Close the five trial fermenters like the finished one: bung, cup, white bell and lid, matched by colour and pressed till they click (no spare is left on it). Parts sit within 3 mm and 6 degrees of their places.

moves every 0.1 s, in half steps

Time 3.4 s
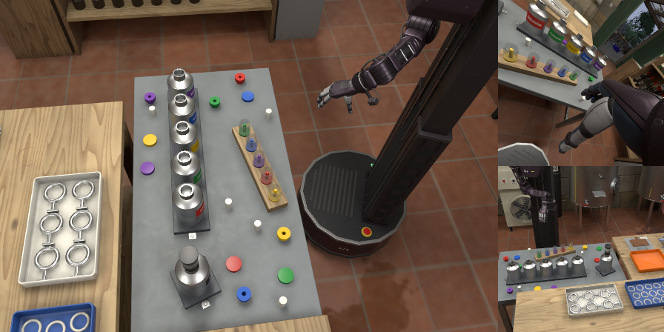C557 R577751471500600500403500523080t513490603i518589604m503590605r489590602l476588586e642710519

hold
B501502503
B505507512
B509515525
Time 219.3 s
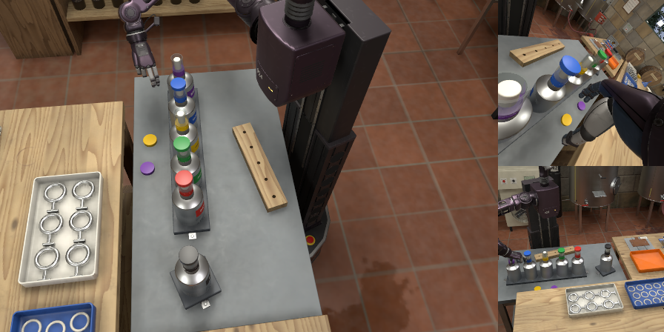C557 R427751499500600500540500408070t512498604i520581605m505581606r492533556l482533549e465684555

R467572429501484502500e437554436
R473578431501484502500
R479582435501486502500
R489588439500486500500
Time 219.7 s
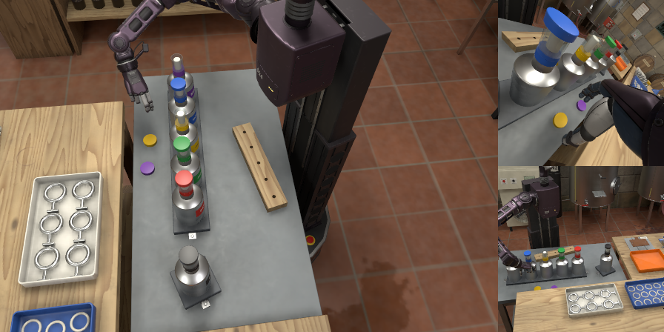C557 R420768485500600500549500413070t512498604i520581605m505581606r492534556l482533550e453696541

R494590445500486500500
R501590453501488502500
R504586465501490502500
R504574476499492503500
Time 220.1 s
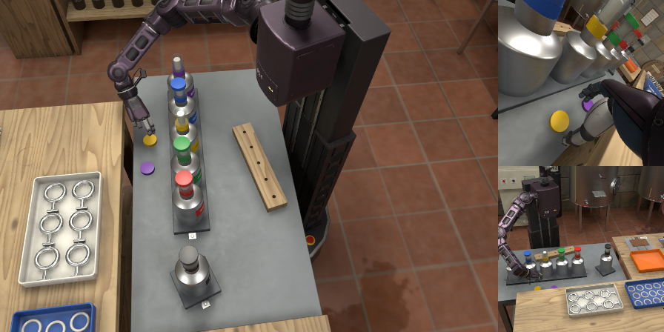C557 R420786475500600500557500418070t512498604i520581605m505581606r492534556l482533550e449708526

R503554488499494503500
R504534494
R503516497
hold
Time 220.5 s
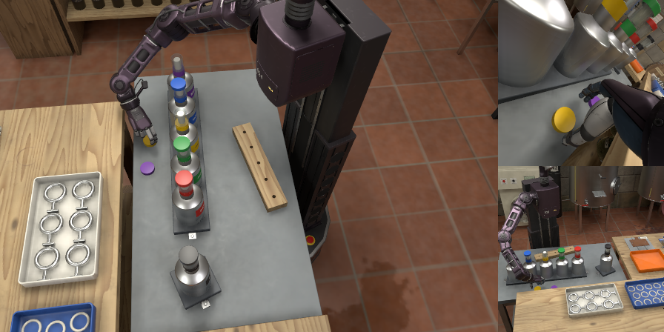C557 R420795474500600500559500419070t512498604i520581605m505581606r492534556l482533550e449714521

hold
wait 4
R503498501
hold
hold
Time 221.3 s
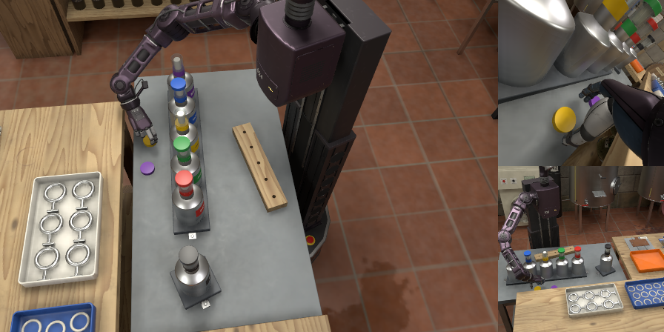C557 R420795474499600500559500419070t512498604i520581605m505581606r492534556l482533550e449714521

hold
R504522500t501506500i500494500m500495500e497512484
R505546502502500499500e500524467
R504550500t500506500i500494500
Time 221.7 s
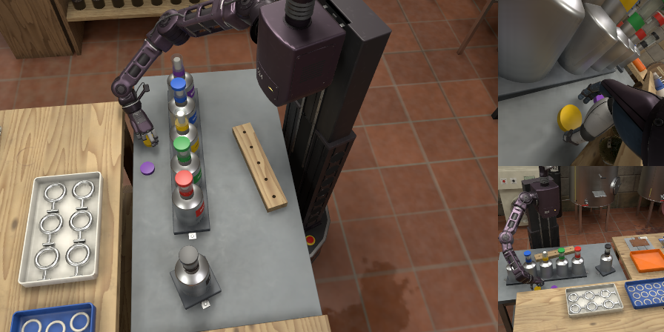C557 R421801474500600500559500419060t513503604i520575605m505577606r492534556l482533550e449716518

R502538499t500506500i500494500m500495500
R502520499t500506500i500494500m500495500
Rt500505500i500495500m500495500
R502500499500500500500t500505500i500495500m500495500
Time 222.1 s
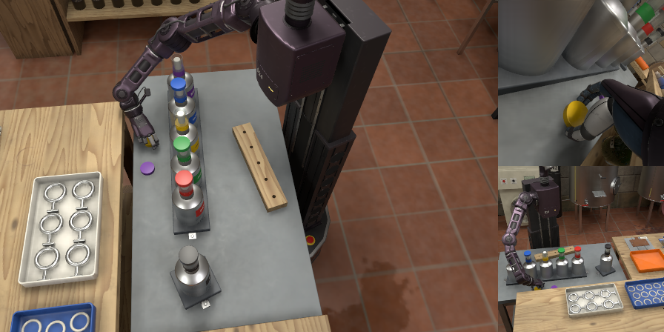C557 R421805474500600500559500419048t513509604i520569605m505571606r492534556l482533550e450719514

Rt500505500i500495500m500495500
Ri500495500m500495500
Rt500499500i499500500m500495500
R502498499t500505500i499498500m500498499r500500499
Rt501514498i499495499m500495498r500500498l501500498
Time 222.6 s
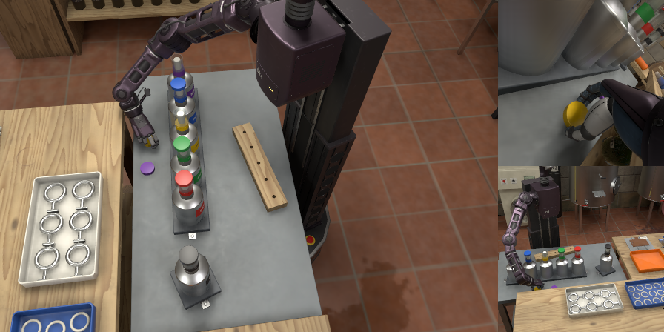C557 R421805474500600500559500419045t513509604i520567605m505567606r492534556l482533550e450719514

Rt501523497i500490499m500492498r500500497
Rt501522496m500491498
Rt501522496i499488499m500489498r500500498l500500498
R502486499i498488498r500500498
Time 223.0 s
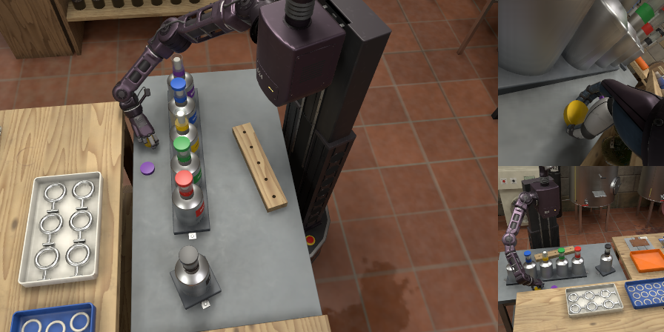C557 R421805474500600500559500419042t512512604i521566605m505567605r492533553l482533548e450719514

R502462499r500500498l500500498
R504430498i499488498r500500498l501501498
R505406497
R509390496r500500498l500500498e493434561
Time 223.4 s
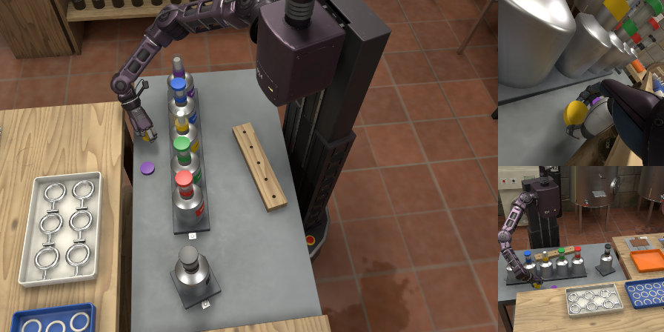C557 R421792474500600501559500419041t512512605i520566605m505567605r492533550l483534545e449712523

R513386494e495432555
R520386491499498498500
R524388489499496498500r500501499l500501499
R529392487500490500500
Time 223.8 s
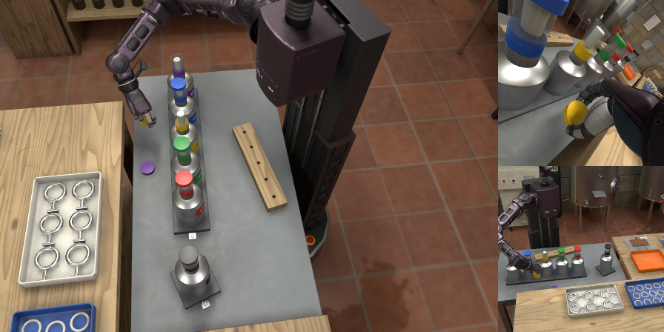C557 R424769473500600500560500420041t512512605i521566605m505567605r492533549l482534544e449699534

R536394483500484500500
R545396479499478498500t502522495r499501499l500501499
R555402477499476498500
R566414472499474498500e495466504
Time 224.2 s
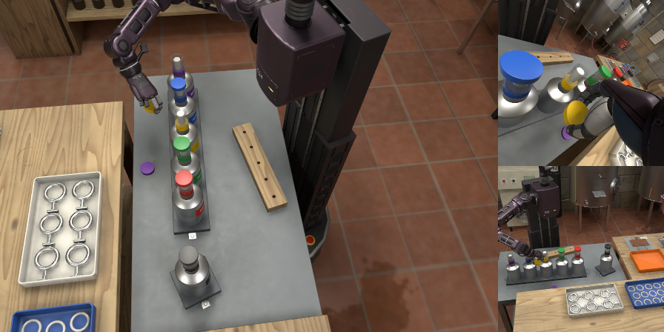C557 R433748469499600500571500429041t512512604i521566605m505567605r491535548l482535543e449691538

R579428466501474497500e492474497
R583452461501476497500r500501499
R582480462500482500500
R566504472500486500500
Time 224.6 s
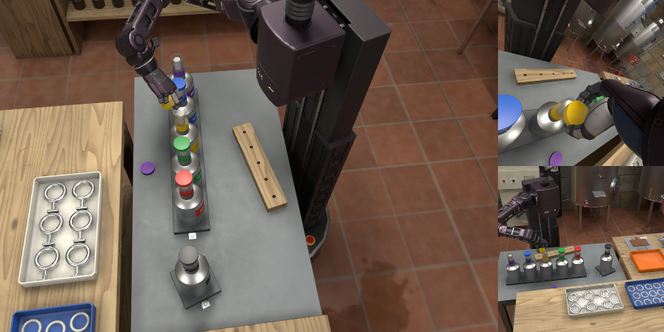C557 R449737462499600500581501441041t512512604i521566605m505567605r491535547l482535543e448688536

R543520482499492498500
R522520490499496498500
hold
hold
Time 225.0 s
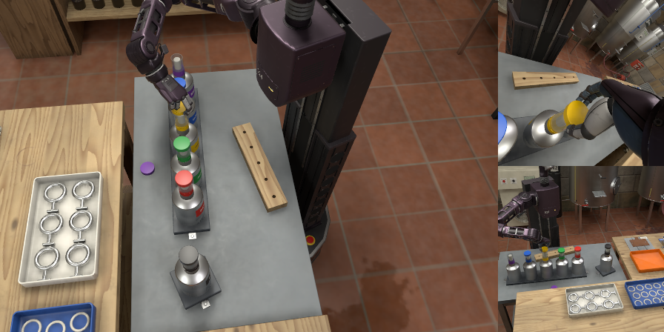C557 R455740460500600500583500445041t512512604i521566605m505567605r491536547l482535543e447690534

hold
hold
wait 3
R503514503486500509500
R505524506476500515500
